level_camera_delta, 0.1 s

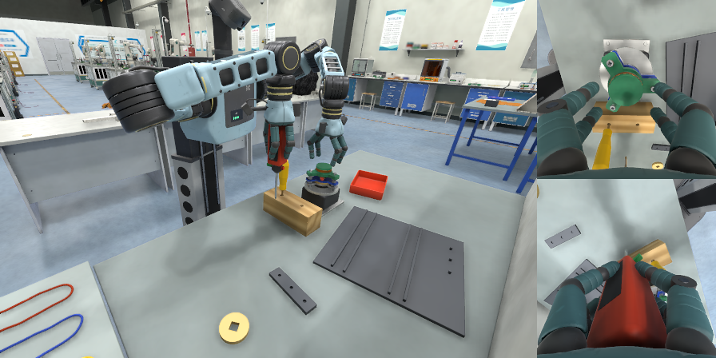R 28 220 605, 1 100 1, -24 -1 97, 16, tips 19 -15 129, 19 17 130, -19 19 131, -19 -17 130. L 198 295 765, 0 100 0, 69 0 -73, 65, tips 19 41 131, 19 -41 131, -19 -41 131, -19 41 131. Base. Camera 476, 1 44 90, 100 -2 0

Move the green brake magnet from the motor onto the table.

R500499500500500500485t499527484i500459471m501457470r501542470 L500502500500500500498t500498500i500502500m500502500r500498500 B500500500
